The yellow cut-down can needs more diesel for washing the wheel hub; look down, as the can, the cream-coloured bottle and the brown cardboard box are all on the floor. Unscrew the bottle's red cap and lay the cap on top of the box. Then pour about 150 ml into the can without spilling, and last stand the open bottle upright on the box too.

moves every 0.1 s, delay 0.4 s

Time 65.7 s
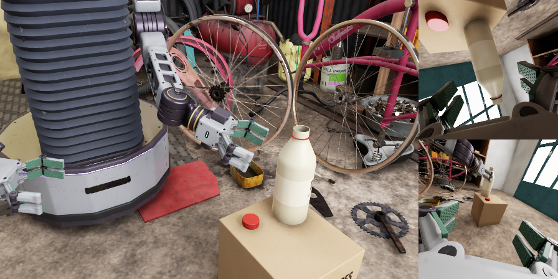C529 R414614400598517502502501400112e311550471 L527601418587531462540500592112e449554532

hold
hold
hold
hold
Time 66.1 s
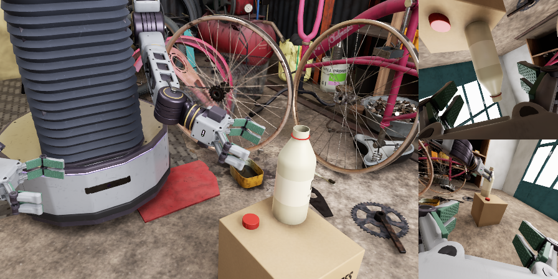C529 R414614400598517502502501400112e311551471 L526601419587531462540500592112e448554533

hold
hold
hold
hold
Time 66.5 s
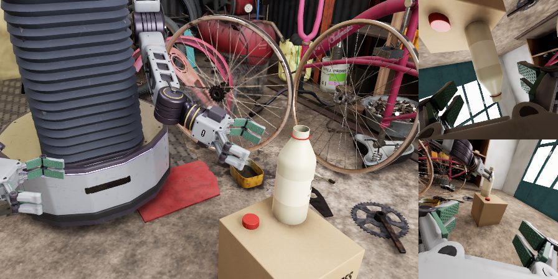C529 R414614400598517502502501400112e311551471 L526601419587531462540500592112e448554533

hold
hold
hold
hold
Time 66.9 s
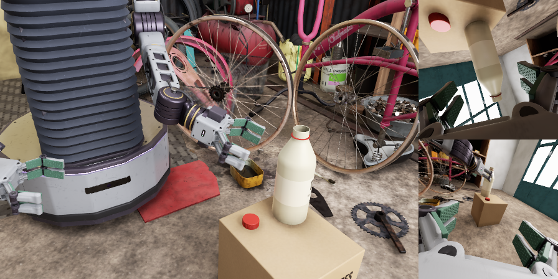C529 R414614400598517502502501400112e311551471 L526601419587531462540500592112e448554533

hold
hold
hold
hold
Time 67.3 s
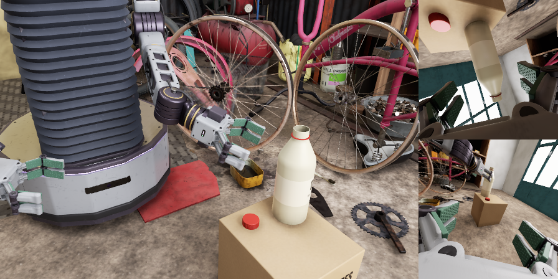C529 R414614400598517502502501400112e311551471 L526601419587531462540500592112e448554533

done
